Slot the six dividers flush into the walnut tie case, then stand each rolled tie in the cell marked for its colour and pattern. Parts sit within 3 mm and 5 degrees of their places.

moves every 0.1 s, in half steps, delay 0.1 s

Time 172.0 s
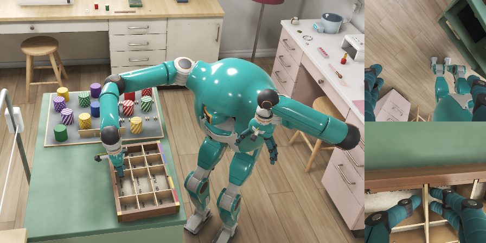C539 R452804531511598517474486595013t500484645i512515646m488514646e441742595 L580752516499600500416499555126t500575645i512426647m488426647e650720502

R499438501
R494420505
R484422518501500501500
R461448544503502506500
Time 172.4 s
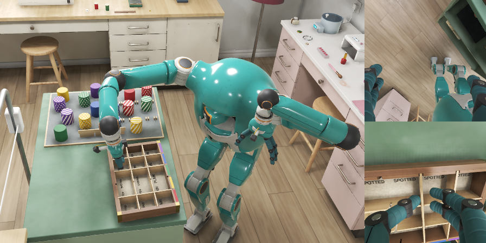C539 R451789533510598517474486595013t500484645i512515646m488514646e441736597 L580752516499600500416499555126t500575645i512426647m488426647e650720502

R441478568504502507500
R430498581504502507500
R429502582503504506500
R430502581503504506500
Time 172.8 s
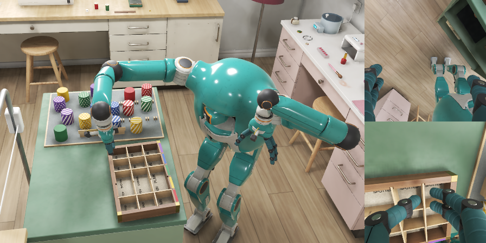C539 R437786549506598519477483596013t500484645i512515646m488514646e435733612 L580752516499600500416499555126t500575645i512426647m488426647e650720502

R432502579504504507500
R432502579504502507500
R432504582505502506500e496484569
R430502581504504507500
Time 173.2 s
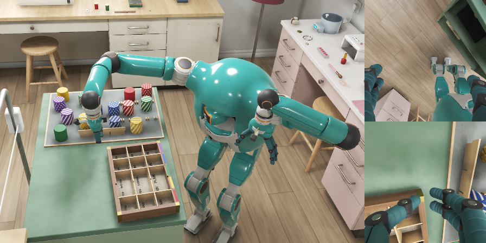C539 R422787567502598522480479596013t500484645i512515646m488514646e433731627 L580752516499600500416499555126t500575645i512426647m488426647e650720502

R430502581504504507500
R432504579504504507500
R435502577504504507500
R444500566
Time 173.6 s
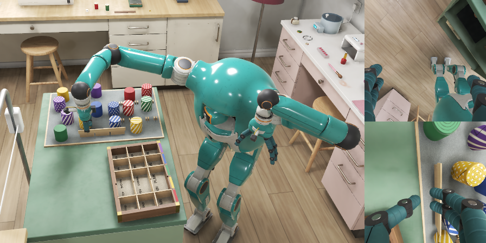C539 R408787584497597524484476596013t500484645i512515646m488514646e433729640 L580752516499600500416499555126t500575645i512426647m488426647e650719502

R457502551503502503500
R476502527
hold
hold
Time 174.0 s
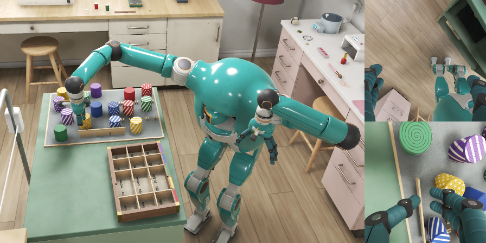C539 R402787591496597525485474596013t500484645i512515646m488514646e434729644 L580752516499600500416499555126t500575645i512426647m488426647e650719502

R501500499499500501500
R506506503492500500500
R511516506483498496500
R512526508478496496500
R512536508475496496500
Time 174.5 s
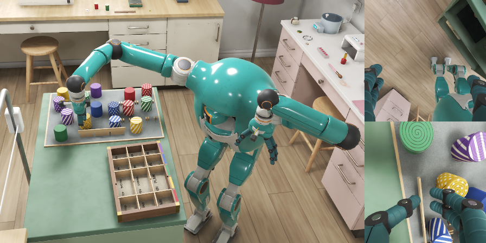C539 R403790592497598517484483597013t500484645i512515646m488514646e435728651 L580752516499600500416499555126t500575645i512426647m488426647e650719502

R510544505482498498500
R506546503492498497500
R503542500
R500536500
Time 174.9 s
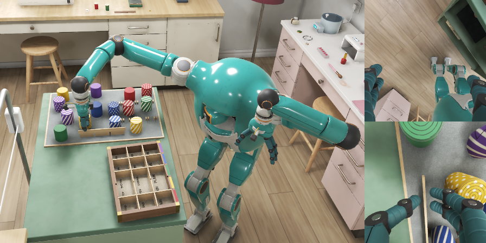C539 R405799593499600507482493598013t500484645i512515646m488514646e436728655 L580752516499600500416499555126t500575645i512426647m488426647e650719502

R500522500
hold
hold
hold
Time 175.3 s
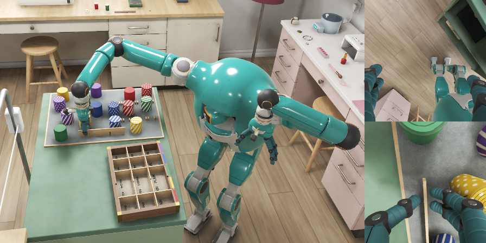C539 R405803592499600507482493598013t500484645i512515646m488514646e436729655 L580752516499600500416499555126t500575645i512426647m488426647e650719502

Rt500504500i500496500m500496500
hold
Rt500504500i500496500m500496500
Rt500504500i500495500m500496500
Rt500504500m500496500
